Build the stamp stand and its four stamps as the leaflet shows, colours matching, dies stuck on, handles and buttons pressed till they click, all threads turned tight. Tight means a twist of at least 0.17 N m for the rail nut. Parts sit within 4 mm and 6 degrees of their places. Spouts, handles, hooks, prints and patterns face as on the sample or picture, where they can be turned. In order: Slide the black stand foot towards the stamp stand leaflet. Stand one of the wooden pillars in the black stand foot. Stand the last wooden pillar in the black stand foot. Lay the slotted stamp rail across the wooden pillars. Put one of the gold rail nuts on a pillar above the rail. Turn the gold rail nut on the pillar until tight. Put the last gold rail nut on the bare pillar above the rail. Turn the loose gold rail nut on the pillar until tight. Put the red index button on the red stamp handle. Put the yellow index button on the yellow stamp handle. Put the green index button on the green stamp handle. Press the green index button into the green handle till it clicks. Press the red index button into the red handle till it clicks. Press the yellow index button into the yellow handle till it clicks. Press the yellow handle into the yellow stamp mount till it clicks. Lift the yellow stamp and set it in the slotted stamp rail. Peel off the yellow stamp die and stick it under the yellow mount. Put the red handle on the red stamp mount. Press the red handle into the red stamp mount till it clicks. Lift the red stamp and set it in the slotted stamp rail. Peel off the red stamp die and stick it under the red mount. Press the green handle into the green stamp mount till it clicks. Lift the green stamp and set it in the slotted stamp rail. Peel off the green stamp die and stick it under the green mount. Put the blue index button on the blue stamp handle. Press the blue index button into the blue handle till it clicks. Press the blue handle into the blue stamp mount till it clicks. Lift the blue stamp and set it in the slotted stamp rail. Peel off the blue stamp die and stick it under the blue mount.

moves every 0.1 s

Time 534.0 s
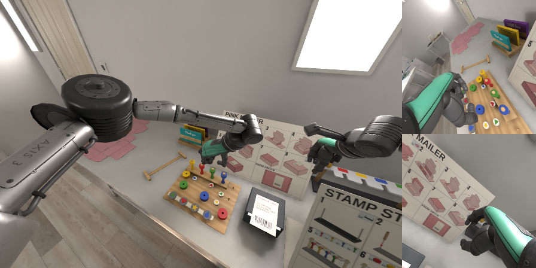C536 R591589327499600500545500589035t515522624i524572625m506572625r490540566l478539560e625536232 L506600339499600500589501455019t517477607i517429607m506456575r490460566l478461560e452527305 E509531

B507539454
B505526469
hold
hold
hold
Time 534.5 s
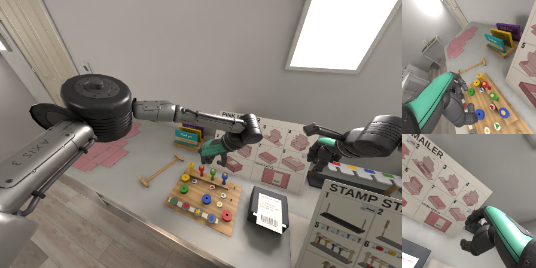C536 R591589327500600500545500589035t515522624i524572625m506572625r490540566l478539560e623536230 L506600339499600500589501455019t517477607i517429607m506456575r490460566l478461560e451526306 E509532

hold
hold
hold
hold
hold
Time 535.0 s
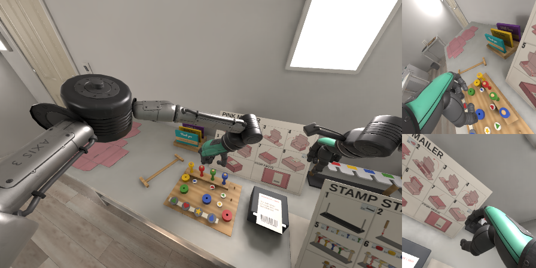C536 R592589327500600500545500589035t515522624i524572625m506572625r490540566l478539560e624536230 L507600339499600500589500455019t517477607i517429607m506456575r490460566l478461560e453526306 E509532

hold
hold
L499504500
L500509500
L501517500
